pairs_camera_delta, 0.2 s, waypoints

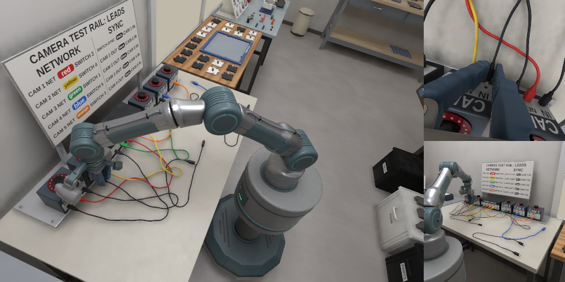R -390 143 858, -19 58 79, -32 73 -61, 11. Base. Camera 842, 17 -65 -74

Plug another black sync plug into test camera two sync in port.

position x=-1 y=+0 z=+1 rotation rx=+0.0 ry=+0.0 rz=-0.1 grip=-11 | base forward=+0 left=+0 turn_left=+0.0
